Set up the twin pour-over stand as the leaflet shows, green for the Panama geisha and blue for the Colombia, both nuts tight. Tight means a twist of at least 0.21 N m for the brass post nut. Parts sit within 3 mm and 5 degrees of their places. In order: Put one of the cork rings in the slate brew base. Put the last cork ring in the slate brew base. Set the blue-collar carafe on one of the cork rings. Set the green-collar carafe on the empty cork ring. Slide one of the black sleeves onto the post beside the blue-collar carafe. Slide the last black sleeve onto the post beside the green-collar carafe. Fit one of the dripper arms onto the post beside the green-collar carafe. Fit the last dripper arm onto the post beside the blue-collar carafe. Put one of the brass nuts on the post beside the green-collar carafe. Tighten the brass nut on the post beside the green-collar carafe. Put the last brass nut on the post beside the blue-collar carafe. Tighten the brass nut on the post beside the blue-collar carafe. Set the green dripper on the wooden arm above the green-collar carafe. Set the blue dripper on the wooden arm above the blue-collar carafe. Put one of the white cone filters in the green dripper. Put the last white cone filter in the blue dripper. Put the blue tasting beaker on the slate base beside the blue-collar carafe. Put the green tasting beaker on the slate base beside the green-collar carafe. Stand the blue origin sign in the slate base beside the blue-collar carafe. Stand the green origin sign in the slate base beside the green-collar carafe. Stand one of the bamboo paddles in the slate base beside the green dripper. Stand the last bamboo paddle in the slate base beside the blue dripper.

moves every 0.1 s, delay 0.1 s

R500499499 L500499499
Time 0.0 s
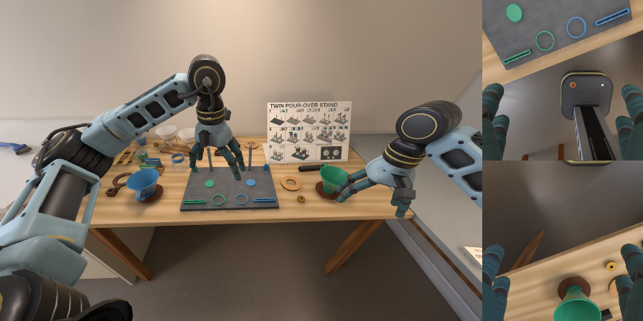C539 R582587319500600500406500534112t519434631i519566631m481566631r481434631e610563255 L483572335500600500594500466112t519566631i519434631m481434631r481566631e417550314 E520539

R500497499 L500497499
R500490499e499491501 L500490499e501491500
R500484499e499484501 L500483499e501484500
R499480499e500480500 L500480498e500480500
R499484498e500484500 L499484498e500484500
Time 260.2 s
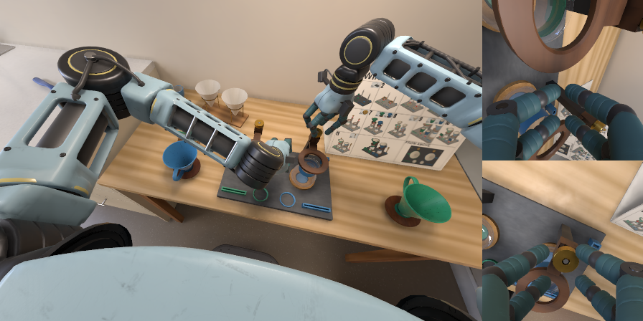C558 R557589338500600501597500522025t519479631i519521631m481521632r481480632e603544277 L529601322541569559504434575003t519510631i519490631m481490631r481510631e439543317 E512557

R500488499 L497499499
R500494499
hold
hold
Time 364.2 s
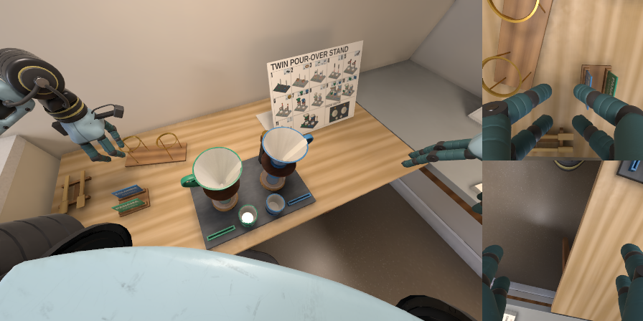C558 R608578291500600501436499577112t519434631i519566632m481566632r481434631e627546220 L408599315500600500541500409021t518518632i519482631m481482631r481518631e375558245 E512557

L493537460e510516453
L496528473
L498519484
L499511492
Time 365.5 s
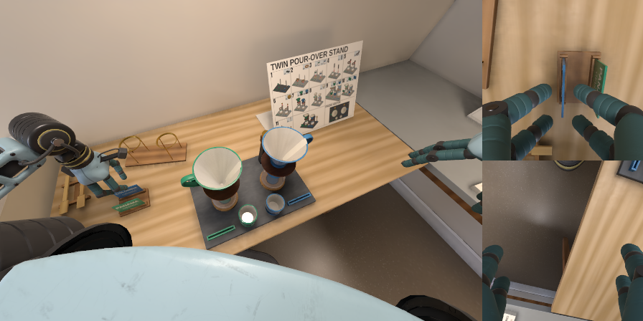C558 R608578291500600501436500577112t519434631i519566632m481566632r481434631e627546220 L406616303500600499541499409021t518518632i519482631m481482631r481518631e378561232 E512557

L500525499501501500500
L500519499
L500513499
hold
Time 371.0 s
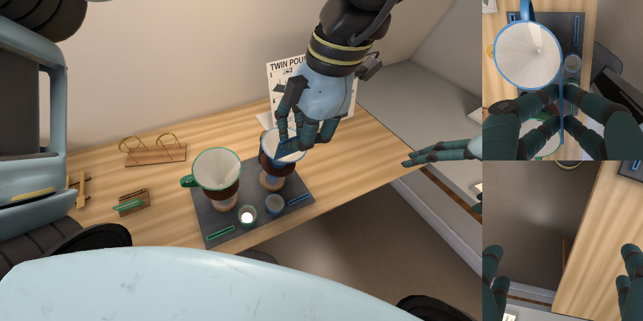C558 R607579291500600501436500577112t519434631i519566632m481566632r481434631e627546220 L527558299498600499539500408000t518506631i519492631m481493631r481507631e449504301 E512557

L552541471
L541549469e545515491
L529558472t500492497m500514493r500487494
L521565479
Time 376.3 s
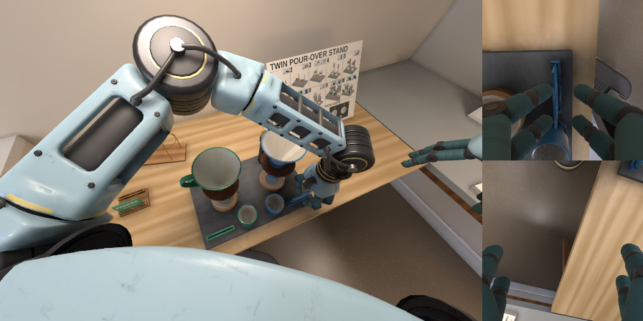C558 R607579290500600501436499577112t519434631i519566632m481566632r481434631e626546220 L550611295500600501536501407020t518518631i519482631m481482631r481518631e479527303 E512557

L505428492
L501425496
L497424499e490471491
L492425501e488471491
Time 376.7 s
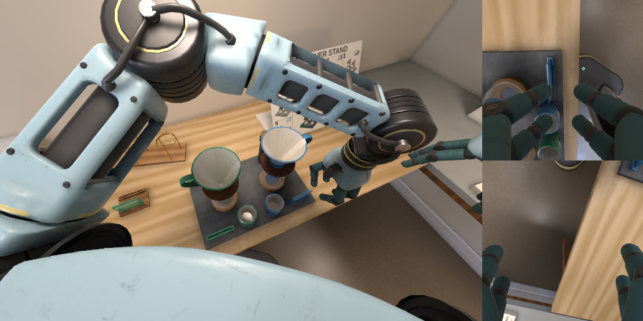C558 R607579291500600501436499577112t519434631i519566632m481566632r481434631e626546220 L552592293500600501536501407020t518518631i519482631m481482631r481518631e477521301 E512557

L484429503e482472493
L473434506
L459445509
L447456513
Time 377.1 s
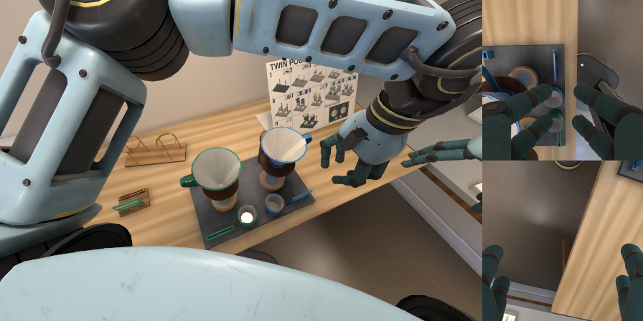C558 R607579291500600501436499577112t519434631i519566632m481566632r481434631e626546220 L548570294500600501536501407020t518518631i519482631m481482631r481518631e471512299 E512557

L437470516
L431481518
L427491519e431498510
L425496520e429503507
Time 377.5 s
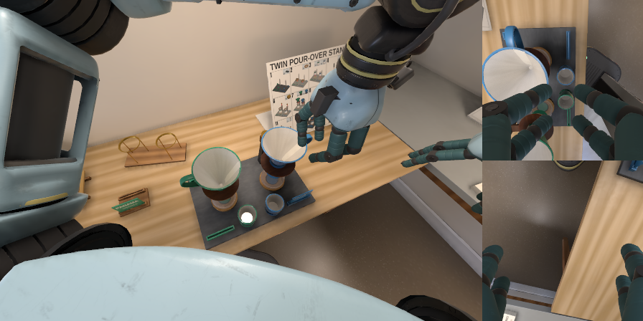C558 R607579291500600501436499577112t519434631i519566632m481566632r481434631e626546220 L531558298501600501536501407020t518518631i519482631m481482631r481518631e454507303 E512557

L424499520499500501500e428507502
L424500520e429511498
L424500519
L424500519
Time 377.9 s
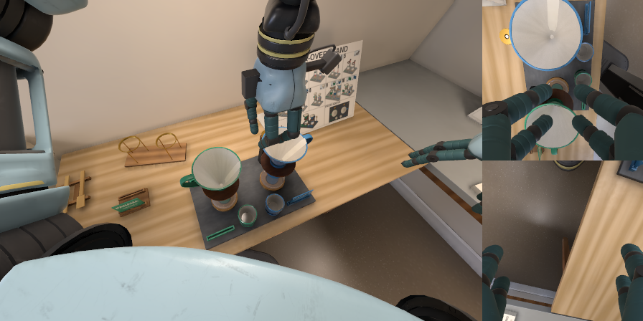C558 R607578291500600501436499577112t519434631i519566632m481566632r481434631e627546219 L506557305501600501536500407020t518518631i519482631m481482631r481518631e426510303 E512557

L424501519
L424501519
L424502519e440526476
L425504519e444527472
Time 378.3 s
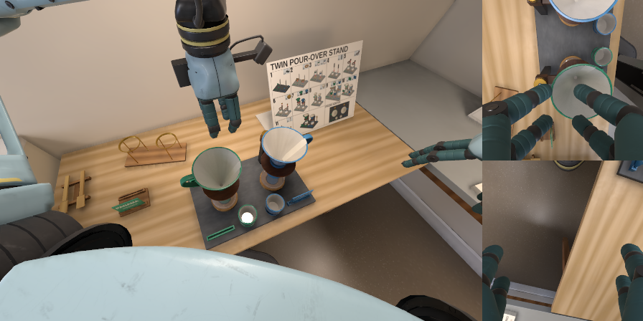C558 R608578290500600501436499577112t519434631i519566632m481566632r481434631e627546219 L486557310501600500536500407020t518518631i519482631m481482631r481518631e411515300 E512557

L427510519
L430518517
L438531515
L447544513
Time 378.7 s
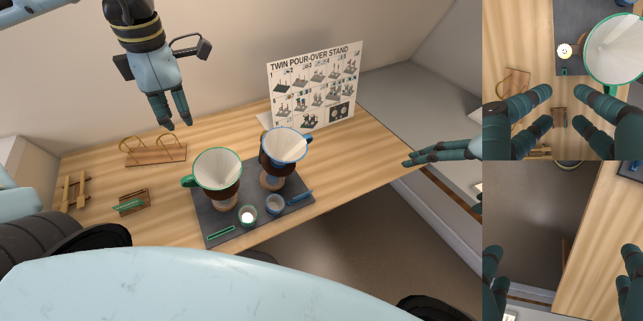C558 R608579291500600501436499577112t519434631i519566632m481566632r481434631e627546219 L462561317501600500536500407020t518518631i519482631m481482631r481518631e391528289 E512557

L461557509
L473566506
L484572502
L491574500
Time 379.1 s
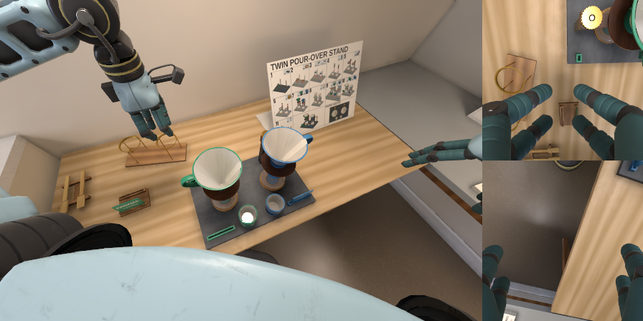C558 R608578291500600501436499577112t519434631i519566632m481566632r481434631e627546220 L450578320501600500536500407020t518518631i519482631m481482631r481518631e384538283 E512557

L496573499
L498570498e498514498
L499562498
L500552498
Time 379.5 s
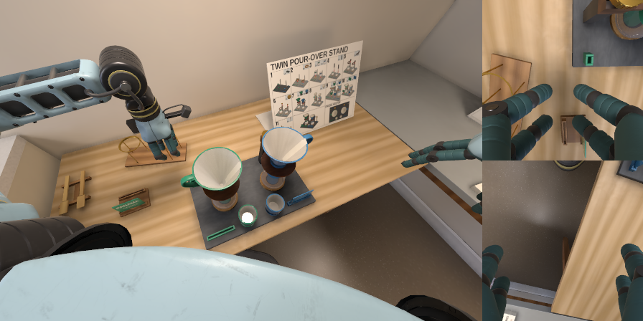C558 R608578291500600501436499577112t519434631i519566632m481566632r481434631e627546220 L448600321500600499536500407020t518518631i519482631m481482631r481518631e383543282 E512557

L500537498
L500524498
hold
L499506499
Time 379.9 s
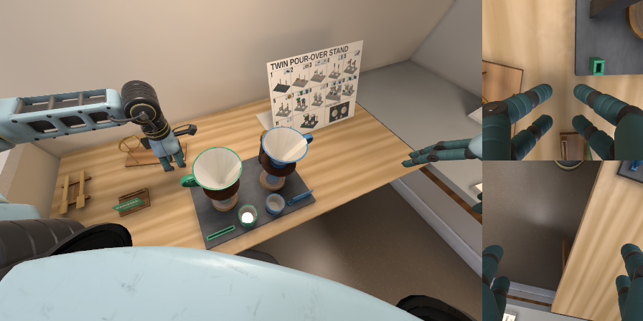C558 R608578291500600501436499577112t519434631i519566632m481566632r481434631e627546220 L448611321500600500536500407020t518518631i519482631m481482631r481518631e383545282 E512557

L499502499
hold
hold
L500499499
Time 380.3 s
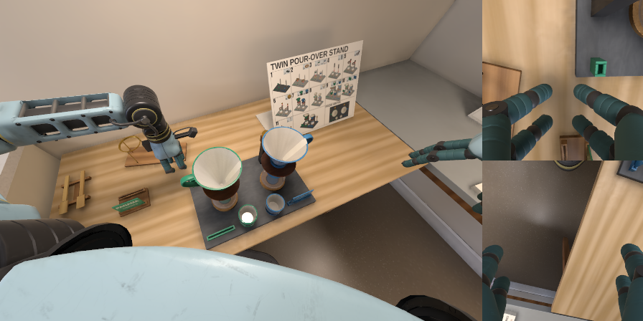C558 R608578291500600501436499577112t519434631i519566632m481566632r481434631e627546220 L448612320500600500536500407020t518518631i519482631m481482631r481518631e383545282 E512557

R502499495 L500497499
R506499489 L500493499
R514500478 L500488499
R521500467 L500484499
R526500459 L500484499
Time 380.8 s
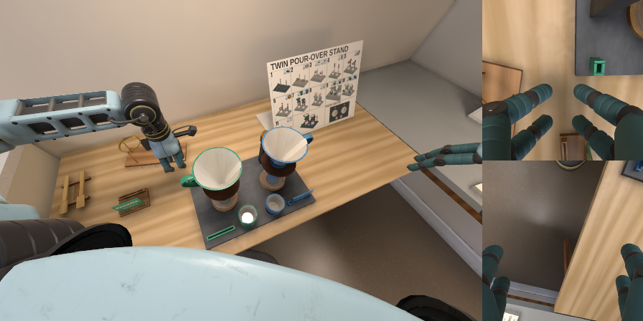C558 R610578287500600501436499577112t519434631i519566632m481566632r481434631e627546216 L448610320500600500536500407020t518518631i519482631m481482631r481518631e383545282 E512557

R528499456499500500500 L499487499
R523499464 L499491499
R516500474
R509500485
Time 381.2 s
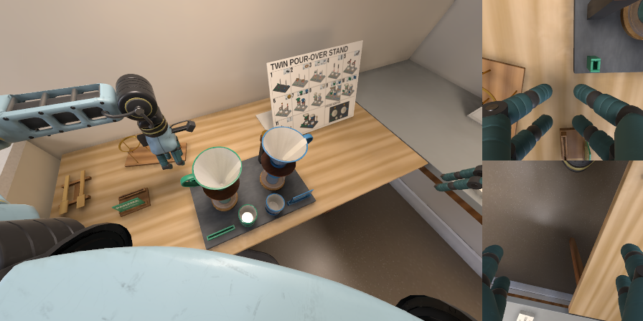C557 R618578275500600501436499577112t519434631i519566632m481566632r481434631e623547203 L448606321500600500536500407020t518518631i519482631m481482631r481518631e382544282 E512557

hold
hold
hold
R499499499
hold
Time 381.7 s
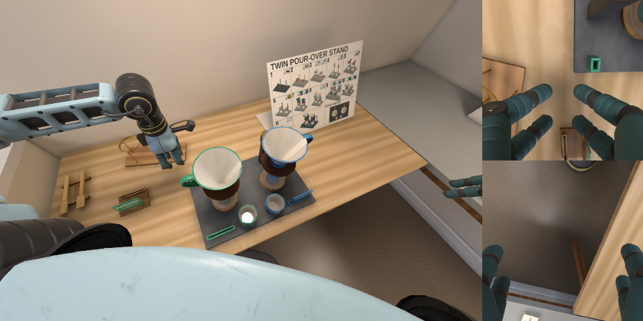C558 R620578273500600500436500577112t519434631i519566632m481566632r481434631e622547200 L448606320500600500536500407020t518518631i519482631m481482631r481518631e382544282 E512557

B500500501
B499498507
B498496519
B496492534
B495489547
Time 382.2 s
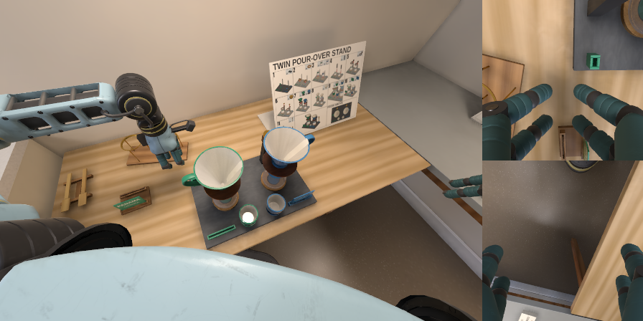C558 R620578273500600500436500577112t519434631i519566632m481566632r481434631e622547200 L448606320500600500536500407020t518518631i519482631m481482631r481518631e383544281 E512557

B493487558
B493485567
B492483574
B492482578
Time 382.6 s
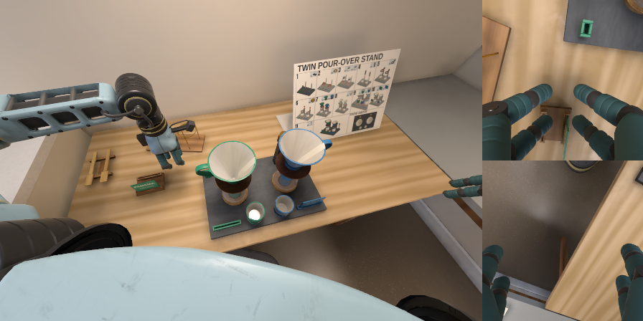C558 R620578273500600500436500577112t519434631i519566632m481566632r481434631e624547203 L448606320500600500536500407020t518518631i519482631m481482631r481518631e382544278 E512557

B492482579
B492482576
B492484571
B493486563
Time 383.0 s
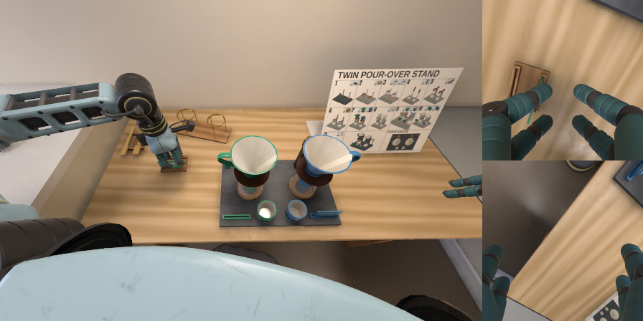C558 R620578273500600500436500577112t519434631i519566632m481566632r481434631e622547200 L448606321500600500536500407020t518518631i519482631m481482631r481518631e383544282 E512557

B494488553
B496491540
B497494527
hold
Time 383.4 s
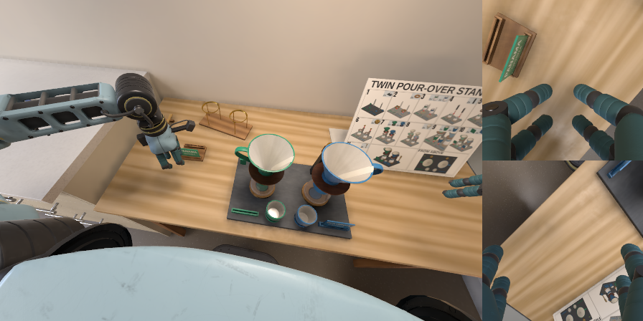C558 R620578273500600500436500577112t519434631i519566632m481566632r481434631e622547200 L448606321500600500536500407020t518518631i519482631m481482631r481518631e382544282 E512557

hold
hold
hold
hold
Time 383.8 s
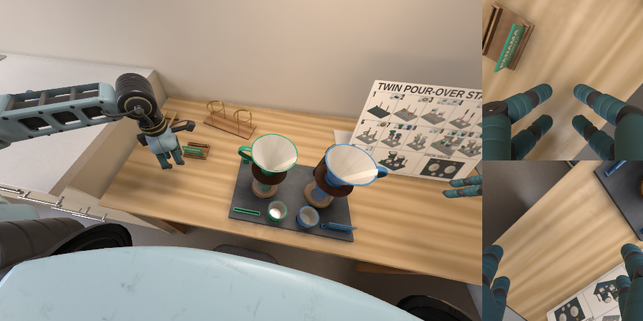C558 R620578273500600500436500577112t519434631i519566632m481566632r481434631e622547200 L448606321500600500536500407020t518518631i519482631m481482631r481518631e383544282 E512557

hold
L500500503500502500500
L501501508500506500500
L504502519500513500500
L506503530500520500500
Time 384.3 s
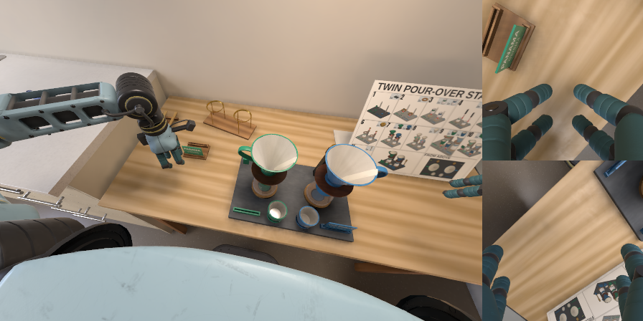C558 R620578273500600500436500577112t519434631i519566632m481566632r481434631e622547200 L448606321500600500534500406020t518518631i519482631m481482631r481518631e383544282 E512557

L509504542500527500500
L510506549501532500500
L510509548501532500500
L508510541501528500500
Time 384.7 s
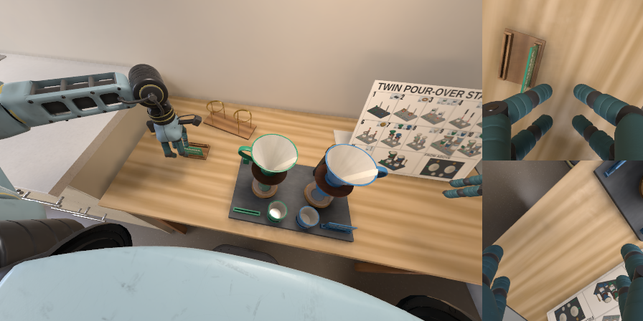C558 R620578273500600500436500577112t519434631i519566632m481566632r481434631e622547200 L451608335500600499505499400020t518518631i519482631m481482631r481518631e390542292 E512557

L506511528501519499500
L503509516501512499500
L501507507
hold
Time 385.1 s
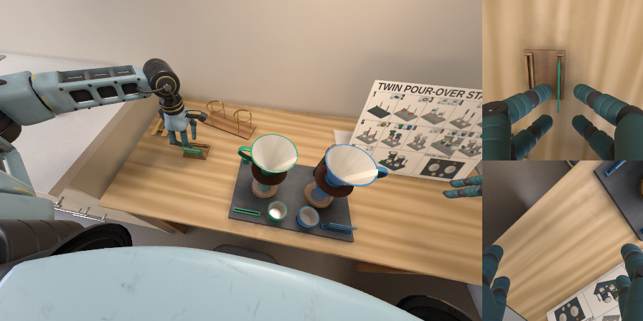C558 R620578272500600500436500577112t519434631i519566632m481566632r481434631e622547200 L453611343500600499485499401020t518518631i519482631m481482631r481518631e394543296 E512557

hold
hold
hold
L499505499
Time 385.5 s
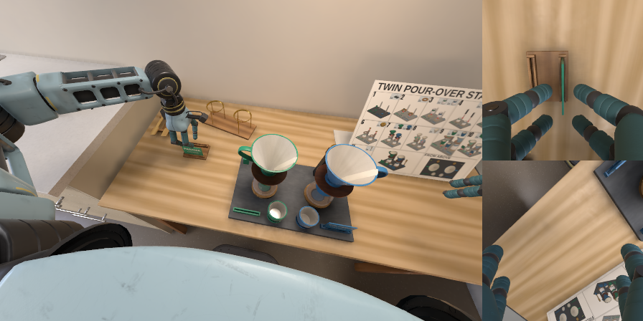C558 R620578273500600500436500577112t519434631i519566632m481566632r481434631e622547200 L453612344500600500483500401020t518518631i519482631m481482631r481518631e394543297 E512557

L499511499500499500500e502501502
L500520498e504502504
L500526499501499501500
L500527499501499500500
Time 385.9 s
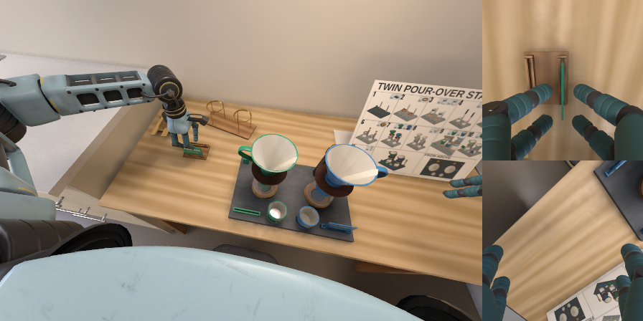C558 R620578273500600500436500577112t519434631i519566632m481566632r481434631e622547200 L453616344500600500484500401020t518518631i519482631m481482631r481518631e394543297 E512557

L500524499
L499518499
L499512499
hold
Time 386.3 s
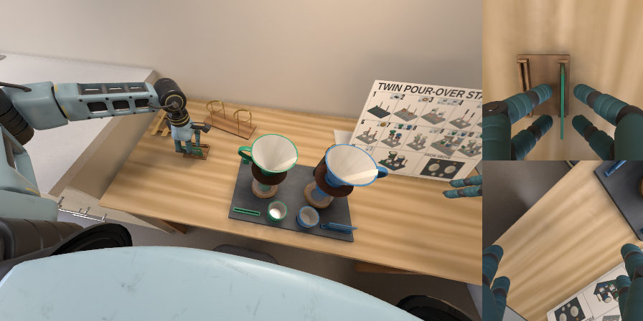C558 R620578273500600500436500577112t519434631i519566632m481566632r481434631e622547200 L453623344500600500484500401020t518518631i519482631m481482631r481518631e395545299 E512557

L500503499
hold
hold
hold
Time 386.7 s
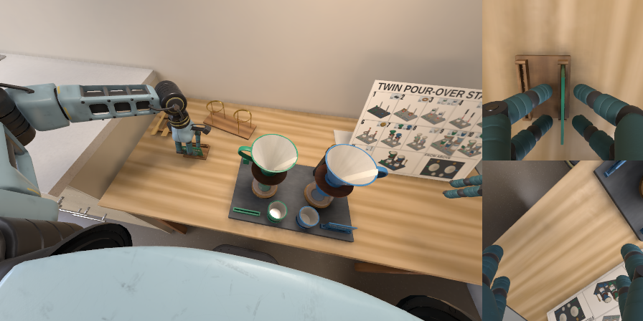C558 R620578273500600500436500577112t519434631i519566632m481566632r481434631e622547200 L453624344500600500484500401020t518518631i519482631m481482631r481518631e396546299 E512557

Lt500494500i500505500m500506500r500494500
hold
Lm500506500
Lt500494500i500505500m500506500r500494500
Lt500494500i500505500m500506500r500494500
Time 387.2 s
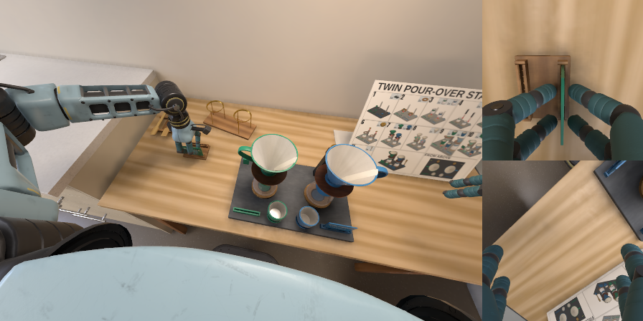C558 R620578273500600500436500577112t519434631i519566632m481566632r481434631e622547200 L453624344500600500484500401010t518513631i519486631m481487631r481513631e396546299 E512557

Lt500494500i500505500m500506500r500494500
Lt500494500i500505500m500506500r500494500
Lt500499500i500505500m500501500
Lt500497499i500503499m500505498r500496498
Lt500494497i500508496m500510495r500492496
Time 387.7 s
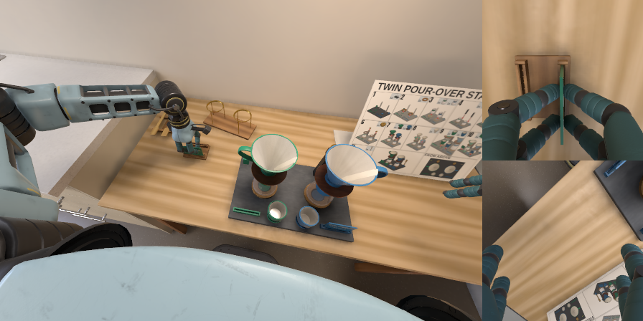C558 R620578273500600500436500577112t519434631i519566632m481566632r481434631e622547200 L453624344500600500484500401000t518507632i519491632m481491632r481508632e396546299 E512557

Lt500491495i500512493m500515492r500487493
Lt500491495i500513493r500486493
Li500512494
hold
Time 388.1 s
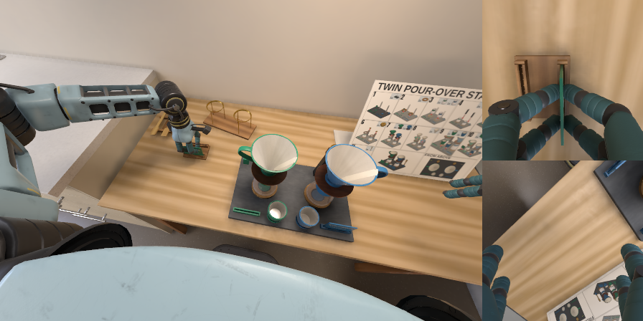C558 R620578273500600500436500577112t519434631i519566632m481566632r481434631e622547200 L453624344500600500484500401000t518506631i519492631m481493631r481507631e396546299 E512557

hold
L499495499
L499488499
L501475497
L503463494
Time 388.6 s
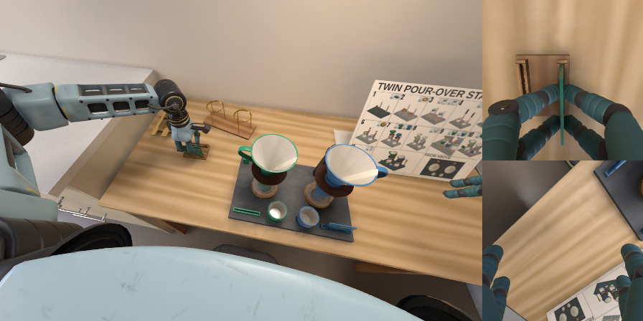C558 R620578272500600500436500577112t519434631i519566632m481566632r481434631e622547200 L453623344500600500484500401000t518506631i519492631m481493631r481507631e395545298 E512557

L508449488
L512440483
L516435477
L519434472499501501500e502477498
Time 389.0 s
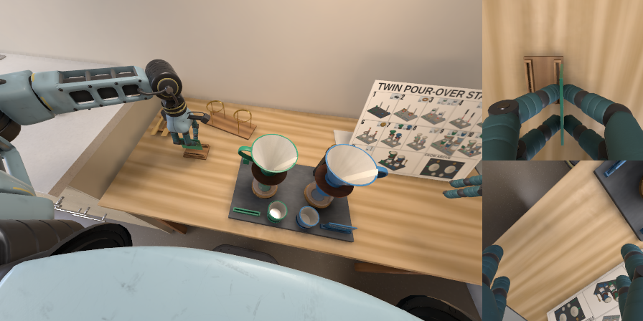C558 R620578272500600500436500577112t519434631i519566632m481566632r481434631e622547200 L456607340500600501484501401000t518506631i519492631m481493631r481507631e394542296 E512557

L523436467e505475500
L526439462
L530447456
L534456451
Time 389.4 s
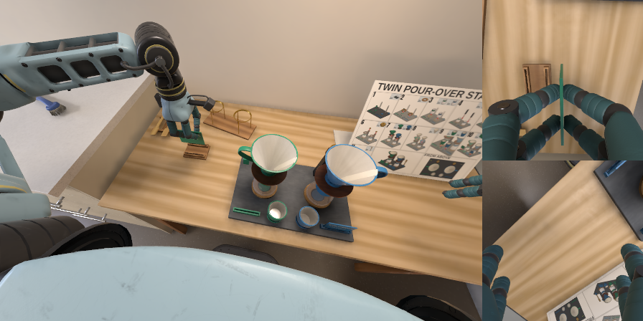C558 R620579273500600500436500577112t519434631i519566632m481566632r481434631e622547200 L463588331500600501484501401000t518506631i519492631m481493631r481507631e394535296 E512557

L538468446
L541480442e524477512
L543494440
L543508439499501500500
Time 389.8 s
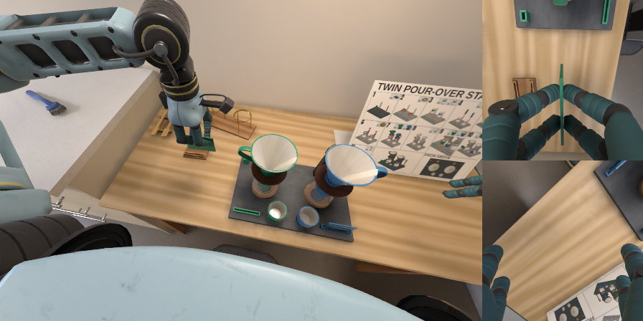C558 R620578273500600500436500577112t519434631i519566632m481566632r481434631e622547200 L475578315499600501483501401000t518506631i519492631m481493631r481507631e399528298 E512557

L540522442
L537534446499501499500
L533545451e543499523
L529553456e547503522
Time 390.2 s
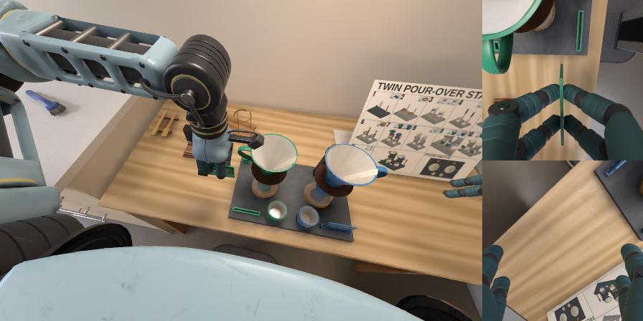C558 R620578273500600500436500577112t519434631i519566632m481566632r481434631e622547200 L487584298498600501483501402000t518506631i519492631m481493631r481507631e411523305 E512557

L526560461
L523563467
L521560475
L520553485
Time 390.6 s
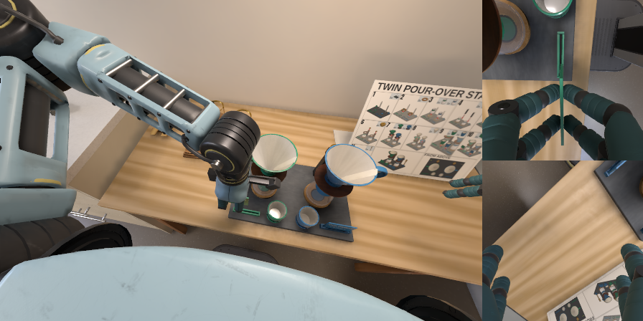C558 R620578273500600500436500577112t519434631i519566632m481566632r481434631e622547200 L496603287498600501483500402000t518506631i519492631m481493631r481507631e426525312 E512557

L518541496
L516529505
L512518509t500493497r500486493
L508510508
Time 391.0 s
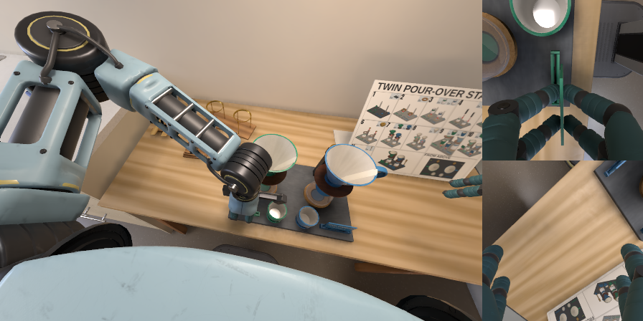C558 R620578273500600500436500577112t519434631i519566632m481566632r481434631e622547200 L502615286499600500483500402000t518506631i519492631m481493631r481507631e437532315 E512557

L504505505
hold
hold
hold
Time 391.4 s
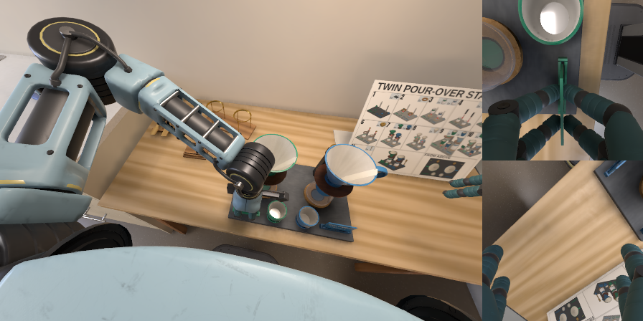C558 R620578273500600500436500577112t519434631i519566632m481566632r481434631e622547200 L503617287500600500483500402000t518506631i519492631m481493631r481507631e439534316 E512557

L499500500500501500500
L499499500500502499500
L499500499500503499500
L500501499500503499500
L499503499
